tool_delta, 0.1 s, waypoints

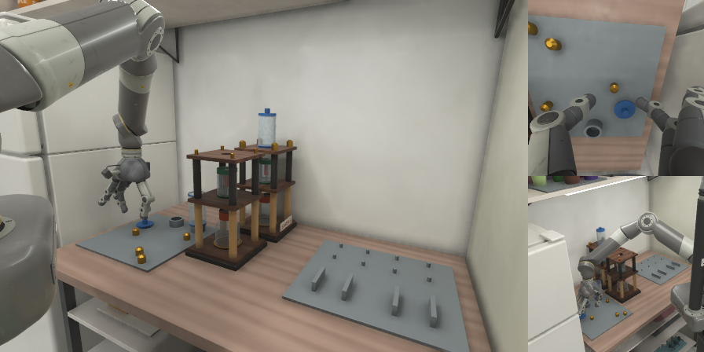R -423 320 916, -5 100 2, -88 -6 47, 69, tips 0 -47 176, 30 119 162, 0 45 178, -30 125 157. Base. Camera 417, 0 21 98, 100 -2 0

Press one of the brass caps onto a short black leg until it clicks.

R500499518499499500501t500499500i500506494m500500500r500500500 B500500500
